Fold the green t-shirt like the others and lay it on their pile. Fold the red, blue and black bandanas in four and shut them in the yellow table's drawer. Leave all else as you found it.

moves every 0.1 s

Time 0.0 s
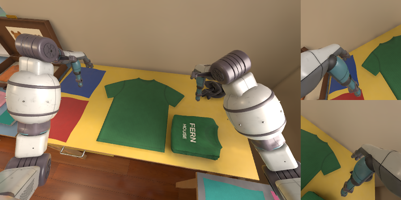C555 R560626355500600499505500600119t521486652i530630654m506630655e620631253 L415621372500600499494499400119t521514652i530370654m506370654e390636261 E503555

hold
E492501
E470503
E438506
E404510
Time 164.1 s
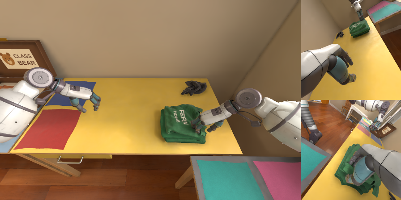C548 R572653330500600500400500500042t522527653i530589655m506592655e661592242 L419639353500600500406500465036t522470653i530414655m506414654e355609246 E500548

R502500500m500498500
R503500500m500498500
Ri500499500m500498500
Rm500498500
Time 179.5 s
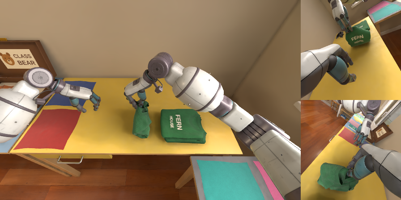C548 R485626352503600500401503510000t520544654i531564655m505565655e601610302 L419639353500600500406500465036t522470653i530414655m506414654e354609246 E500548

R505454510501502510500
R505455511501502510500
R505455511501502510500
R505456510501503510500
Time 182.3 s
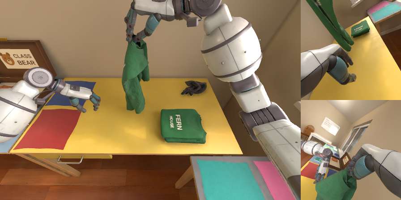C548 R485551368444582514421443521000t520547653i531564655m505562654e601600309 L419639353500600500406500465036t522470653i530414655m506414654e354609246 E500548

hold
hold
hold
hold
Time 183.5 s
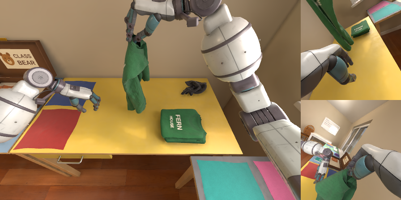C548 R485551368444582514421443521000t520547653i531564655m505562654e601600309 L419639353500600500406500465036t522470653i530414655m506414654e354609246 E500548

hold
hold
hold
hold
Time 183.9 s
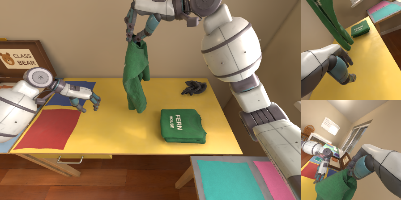C548 R485551368444582514421443521000t520547653i531564655m505562654e601600309 L419639353500600500406500465036t522470653i530414655m506414654e354609246 E500548

hold
hold
hold
hold
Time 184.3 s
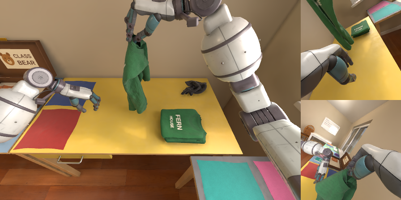C548 R485551368444582514421443521000t520547653i531564655m505562654e601600309 L419639353500600500406500465036t522470653i530414655m506414654e354609246 E500548

hold
hold
hold
hold
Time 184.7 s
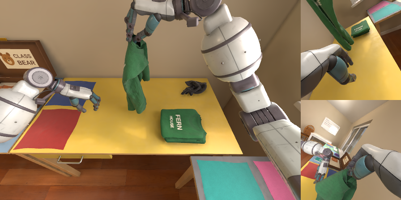C548 R485551368444582514421443521000t520547653i531564655m505562654e601600309 L419639353500600500406500465036t522470653i530414655m506414654e354609246 E500548

hold
hold
hold
hold
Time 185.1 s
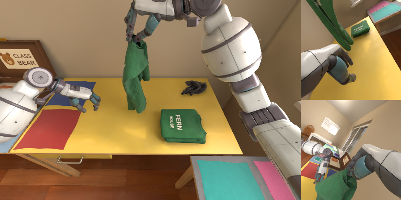C548 R485551368444582514421443521000t520547653i531564655m505562654e601600309 L419639353500600500406500465036t522470653i530414655m506414654e354609246 E500548

hold
hold
hold
hold
hold
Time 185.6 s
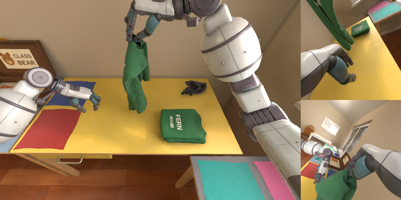C548 R485551368444582514421443521000t520547653i531564655m505562654e601600309 L419639353500600500406500465036t522470653i530414655m506414654e354609246 E500548

R497500499500507500500
R495500498500513499500
R493499496499516499500
R493498496499517499500
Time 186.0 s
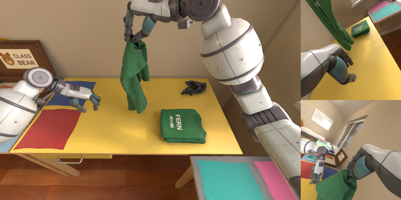C548 R483551368449583522425444535000t520547653i531564655m505562654e602599309 L419639353500600500406500465036t522470653i530414655m506414654e354609246 E500548

R493499497499517500500
R493499497500517499500
R493500497500517499500
R493498497500517499500
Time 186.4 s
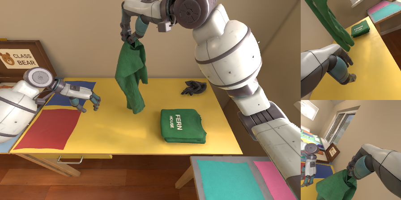C548 R480551367456584533435445552000t520547653i531563655m505562654e600599310 L419639353500600500406500465036t522470653i530414655m506414654e354609246 E500548

R492499497499517499500
R492498498499517499500
R492500497499516499500
R493500498499517499500
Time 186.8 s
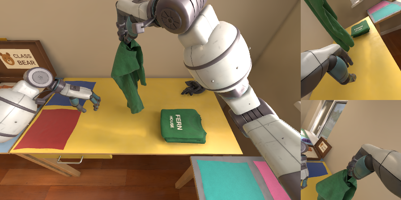C548 R478551367465585541448447567000t520547653i531563655m505562654e593599313 L419639353500600500406500465036t522470653i530414655m506414654e354609246 E500548

R492500497499517499500
R492499498500517499500
R492499498500517498500
R492499498499517498500
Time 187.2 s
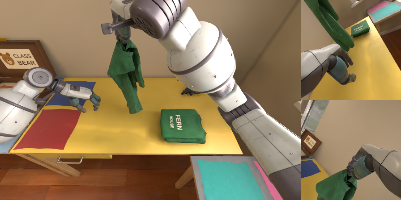C548 R476551366477585547465448578000t520547653i531563655m505562654e584597317 L419639353500600500406500465036t522470653i530414655m506414654e354609246 E500548

R492499497499517499500
R491500497499517499500e473486512
R491500498499516498500e479477514
R492499499499516498500e485468516
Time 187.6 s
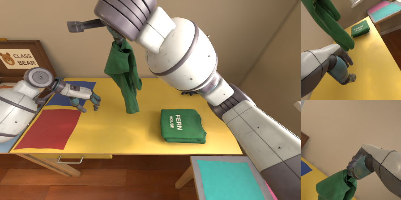C548 R473551366489586550483449584000t519547653i531563655m505562654e573591322 L419639353500600500406500465036t522470653i530414655m506414654e355609246 E500548

R494500499499513499500e490471514
R496500499499509499500e494478510
Re497488505
hold
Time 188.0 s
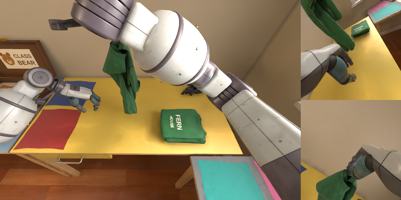C548 R472551365495587550492450586000t519547653i531563655m505562654e571582326 L419639353500600500406500465036t522470653i530414655m506414654e355609246 E500548

R501500500500500500500
hold
hold
hold
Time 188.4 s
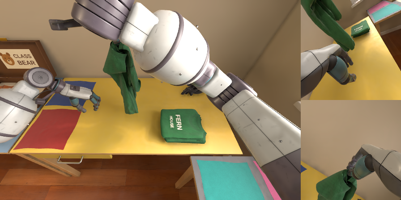C548 R472551365495587550492450586000t519547653i531563655m505562654e571582326 L419639353500600500406500465036t522470653i530414655m506414654e354609246 E500548

hold
hold
hold
hold
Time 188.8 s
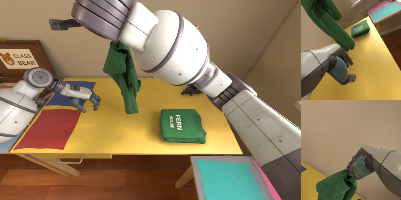C548 R472551365495587550492450586000t519547653i531563655m505562654e571582326 L419639353500600500406500465036t522470653i530414655m506414654e354609246 E500548

hold
hold
hold
hold
hold
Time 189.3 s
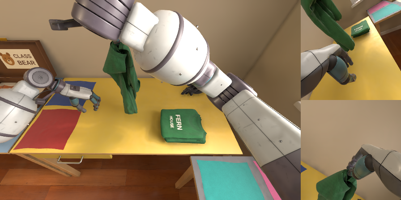C548 R472551365495587550492450586000t519547653i531563655m505562654e571582326 L419639353500600500406500465036t522470653i530414655m506414654e354609246 E500548

R496499483500499500500e503486504 L497500501500499500500
R493500466500498500500e506472508 L494499502500498500500
R491499456500498500500e507463510 L492498503500497500500
R490501457499497500500e503464509 L492498502500497500500
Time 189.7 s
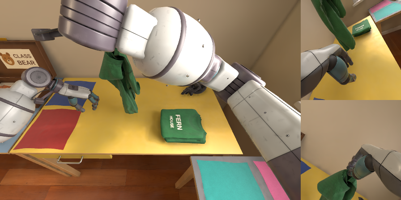C548 R469551353494586550490449586000t519547653i531563655m505562654e573574329 L417638354500600500407500463036t522470653i530414655m506414654e354608246 E500548

R488502460499496500500e501460508 L492498503500497500500
R486507465499495499500e502459508 L492500503500497500500
R486518482498496499500e504471504 L492499504500497500500
R488530499496497499500e505496500 L492500503500497500500
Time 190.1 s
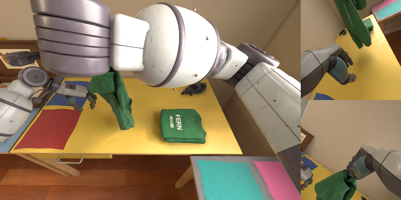C548 R464556342492587549485450585000t519547653i531563655m505562654e574559332 L414638356500600500409500459036t522470653i530414655m506414654e353608246 E500548

R491537513495499500500e506515497 L492499503500497500500
R494537519496500500500e506521496 L493500503500497500500
R494535522496500500500e507520495 L492498504500497500500
R494534523495499499500e507519494 L492498503500497500500
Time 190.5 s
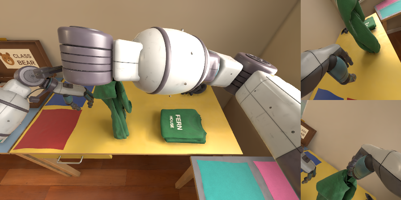C548 R461571349492590544484456588000t519547653i531563655m505562654e576565330 L410637357500600500411500455036t522470653i530414655m506414654e352607244 E500548

R495533526495500499500e507517495 L492498503500497500500
R496532528495500500500e507516495 L492499503500497500500
R496532530495500500500 L492500503500497500500
R496529531496500500500 L492499503500496501500
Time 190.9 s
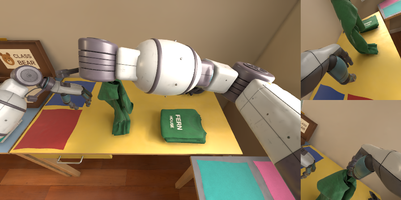C548 R459584360494593537484463591000t519547653i531563655m505562654e578572328 L407637358500600500413500451036t522470653i530414655m506414654e352606244 E500548

R497529530496500499500 L492499503500496501500
R497528530496499499500e503510497 L492498503500497500500
R497528531496499500500e502508497 L492498503500497500500
R497528532496500500500e500508497 L493499503500497500500
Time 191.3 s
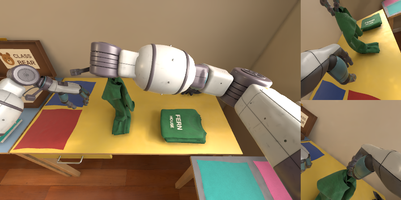C548 R458596372495595531483468593000t519547653i531563655m505562654e579576327 L404636359500600499415499447036t522470653i530414655m506414654e351605243 E500548

R497529531495500500500e497509497 L493499503501497500500
R497529531495500500500e496509498 L492499503501497500500
R497530531496500500500e495509498 L492499503500497500500
R497530531497500500500e494509499 L492499503500497500500
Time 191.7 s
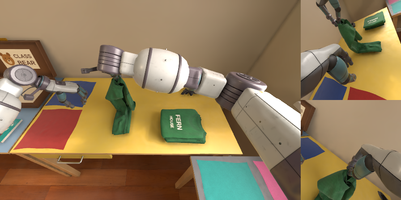C548 R457608384496597525483475595000t519547653i531563655m505562654e577580326 L401636360500600500418500443036t522470653i530414655m506414654e350605243 E500548

R497530530497500499500 L492499503500497500500
R497530529496500499500 L492499503500497500500
R496528530497500500500 L492497504500497500500
R497529531497500500500 L492498503500497500500
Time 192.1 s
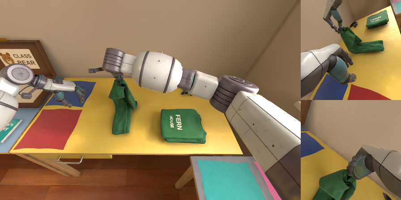C548 R455620396497598519483480597000t519547653i531563655m505562654e573583326 L398635361500600500420500440036t522470653i530414655m506414654e350604242 E500548

R498530530497499500500e488505499 L492499503500497500500
R498530530497499500500e486503500 L492499503500497500500
R498530530497500500500e484504500 L492499503500497500500
R497531530497500500500e481506500 L492500502500497500500
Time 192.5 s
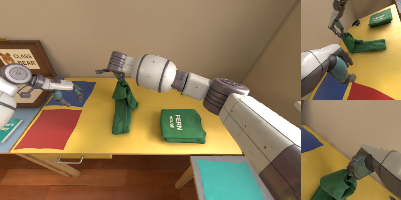C548 R454633408497599514482486597000t519547653i531563655m505562653e567585326 L395635363500600500423500437036t522470653i530414655m506414654e349603242 E500548

R497530530497500500500e480505500 L492499503500497500500
R498530529497500500500e479504500 L492498503500497500500
R499532528496500499500 L492499503500497500500
R499532528497500499500 L492499503500497500500
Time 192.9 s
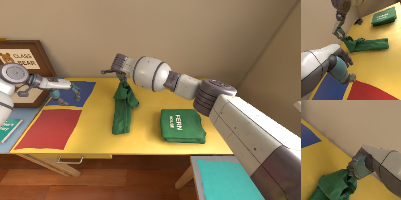C548 R454645420499600508482492598000t519547653i531563655m505562653e558587326 L391635364500600499425500433036t522470653i530414655m506414654e349603242 E500548

R499532527497500500500 L492499503500497500500
R499533526497500500500 L493499503500497500500
R499533526496500499500e465498499 L493498503501497500500
R499533525496500499500e461490501 L493499503501497500500
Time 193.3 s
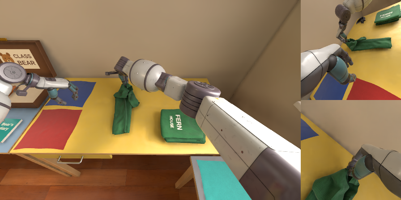C548 R454659430500600502482498598000t519547653i531563655m505562653e545588325 L388634365500600500428500430036t522470653i530414655m506414654e348602241 E500548

R499525520e466491500 L493499502
R499516513499500500500 L495499502500499500500
R499507506
hold
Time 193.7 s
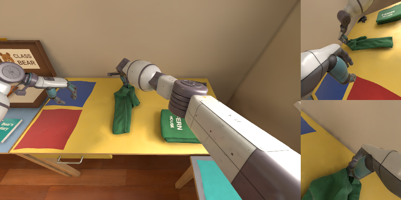C548 R454665434500600500482500598000t519547653i531563655m505562653e534586324 L387634366500600500429500429036t522470653i530414655m506414654e348602242 E500548

hold
hold
hold
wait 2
L499500500
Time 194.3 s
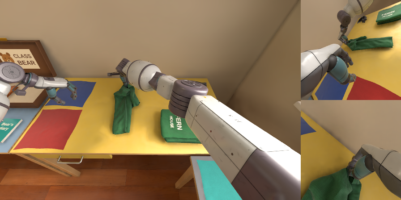C548 R454665434500600500482500598000t519547653i531563655m505562653e534586324 L387634366500600500429500429036t522470653i530414655m506414654e348602241 E500548

hold
hold
hold
R500499500t506531487i498479490m502493496
R500498501t504513494i499496497m501506499
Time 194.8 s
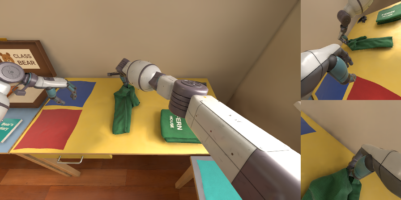C548 R454665434500600500482500598000t519547653i529564655m506563654e534586324 L386634366500600500429500429036t522470653i530414655m506414654e348602241 E500548

R500497501t502491499i500515500m500518501
R500497501t502482500i500521499m500522501
R500498501t502479501i500521499m500520501
R500498501t501488501i500512500m500509501
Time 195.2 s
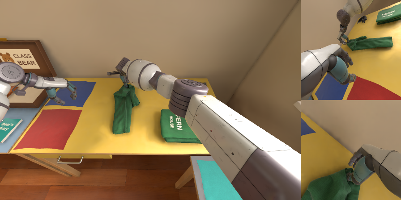C548 R454664435500600500482500598035t521530653i530586654m506587654e534585324 L386634366500600500429500429036t522470653i530414655m506414654e348602241 E500548

R500498501t500497500i500503500m500502500
R500497501
R500497501t500501500
R500497501i500499500
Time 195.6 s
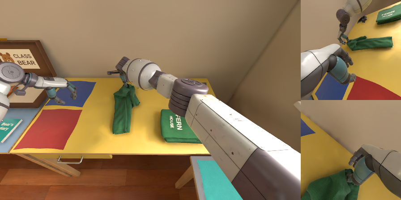C548 R454663435500600500482500598037t521530653i530587654m506587654e534585325 L386634366500600500429500429036t522470653i530414655m506414654e348602241 E500548

hold
hold
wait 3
R504486497500499500500e517493505
R509473492500498500500e534488509
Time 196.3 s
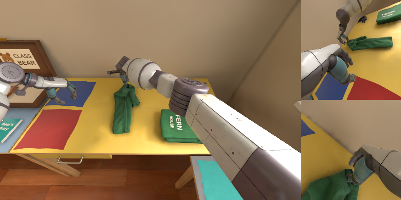C548 R454661435500600500482500598036t521530653i530586654m506587654e536584325 L386634366500600500429500429036t522470653i530414655m506414654e349602241 E500548

R516469487500496500500e546488509
R519477480499494500500e548494505 L501499499
R521488475499491500500e552500502
R521495470499489500500
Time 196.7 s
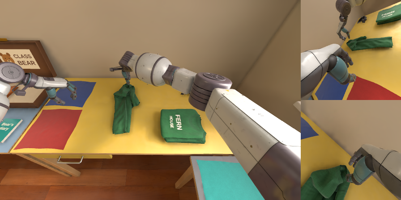C548 R461651428500600501474499597036t521530653i530586654m506587654e555581328 L386634366500600500429500429036t522470653i530414655m506414654e348602241 E500548

R520501467499488500500
R519500466499488500500
R518501466499489500500
R517502465498490500500e539501492
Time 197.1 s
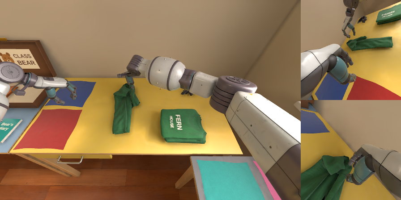C548 R468651415500600502459499591036t521530653i530586654m506587654e574583325 L386634365500600500429500429036t522470653i530414655m506414654e348602241 E500548

R515502465498490500500e537500491
R515502464499491500500e535501491
R515503464499492500500e534502489
R514503465499492500500e531502489
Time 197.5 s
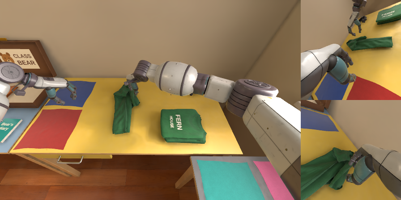C548 R475652400500600501448499585036t521530653i530586654m506587654e588584322 L386634365500600500429500429036t522470653i530414655m506414654e348602241 E500548

R511501473499494500500e523500492
R507502481498496500500
R503500491
R500500497499499500500
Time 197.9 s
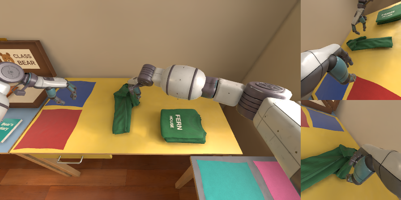C548 R478652392500600500443500582036t521530653i530586654m506587654e595584319 L386634365500600500429500429036t522470653i530414655m506414654e348602241 E500548

hold
hold
R501500500
hold
R500500500500499500500t500501500i500499500m500499500
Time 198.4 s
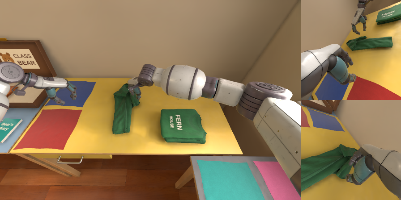C548 R478652392500600500442500582036t521530653i530586654m506587654e595584319 L386634365500600500429500429036t522470653i530414655m506414654e348602241 E500548

R498500499500493500500t500504500i500496500m500495500
R496501498500486500500i500496500
R496503497500481500500t500504500i500496500m500496500
R496504497500480500500i500498500m500499500
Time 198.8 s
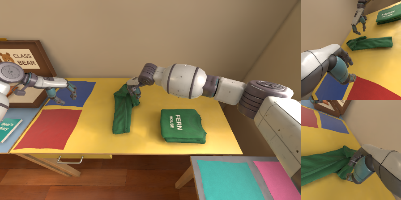C548 R477653391500600500430500571028t521534653i530582654m506582654e595583320 L386634365500600500429500429036t522470653i530414655m506414654e348602241 E500548

R497505497499481500500t501512497i500492498m500496499
R497505497499482500500t500501500i500499500m500499500e497494503
R497506498500481501500t500505499i500496499m500498499e496496503
R497506498500481501500t499495502i500503501m500501501
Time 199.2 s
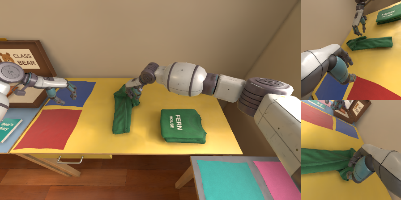C548 R475655390500600500413500550019t522539652i530578654m506580654e594581321 L386634365500600500429500429036t522470653i530414655m506414654e348602241 E500548

R498508498500481500500i500503501
R498508498500481500500
R499510499500483500500
R500511499499487500500
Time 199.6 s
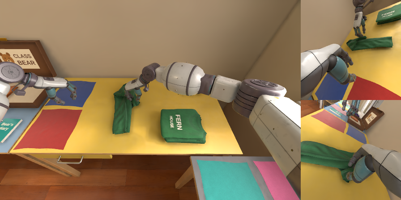C548 R474658389500600501404499526024t521536653i530581655m506581655e591583321 L386634365500600500429500429036t522470653i530414655m506414654e348602241 E500548

R500514498499492500500
R500515499500496500500
R500517499500498500500
R500516499500498500500
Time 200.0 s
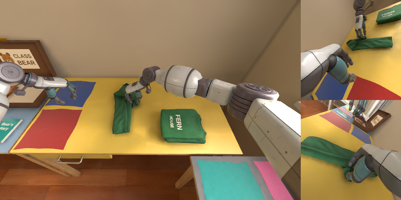C548 R474664389500600500402500518024t521536654i530581655m506581655e588587320 L386634365500600500429500429036t522470653i530414655m506414654e348602241 E500548

R500513499e496503500
R500508500e498500501
Re499499500
hold
